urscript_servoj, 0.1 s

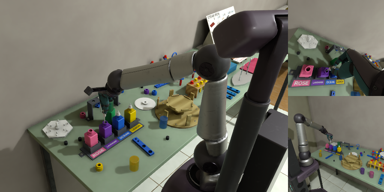R joints -28 10 -14 108 -36 35 62, 533 66 176, 3 -1 -100, 92 -38 3, 1, tips 16 34 125, 17 56 126, 7 45 63, -10 43 56, -22 41 51. Torso joints 606. Base. Camera -188 667 880, 53 -63 -56, -74 -67 5
servoj([-0.4920, 0.1778, -0.2525, 1.8902, -0.6268, 0.6069, 1.0839])
rq_move(252)
set_thumb([0.016, 0.034, 0.125])
set_index([0.017, 0.056, 0.126])
set_middle([0.007, 0.045, 0.063])
set_ring([-0.010, 0.043, 0.056])
set_little([-0.022, 0.041, 0.051])
set_torso([0.606])
set_base([0.000, 0.000, 0.0000])

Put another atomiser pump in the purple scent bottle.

servoj([-0.5170, 0.2357, -0.2831, 1.9481, -0.7182, 0.5092, 1.2061])
rq_move(255)
set_thumb([0.017, 0.043, 0.122])
set_index([0.018, 0.046, 0.123])
set_little([-0.021, 0.041, 0.052])
